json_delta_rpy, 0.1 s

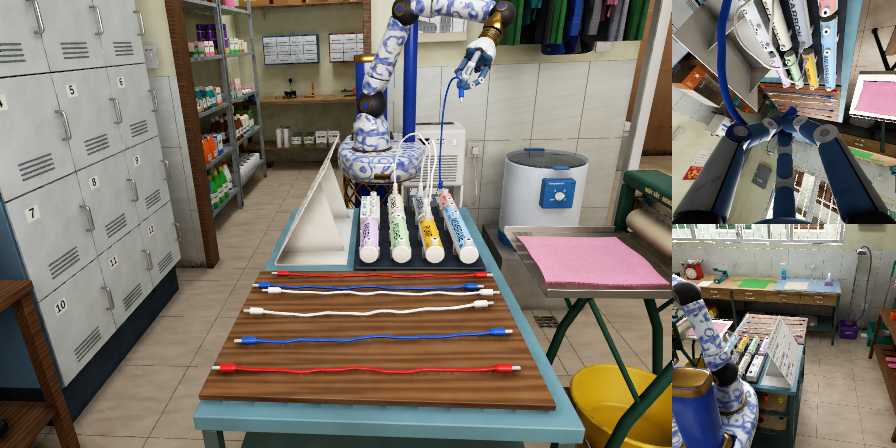R 414 270 1215, 48 -49 -73, 71 71 -1, 0, tips 0 -9 148, 5 3 146, -7 6 149. Base. Camera 1825 9 1345, -92 -8 -37, -8 100 -4

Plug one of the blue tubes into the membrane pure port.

{}
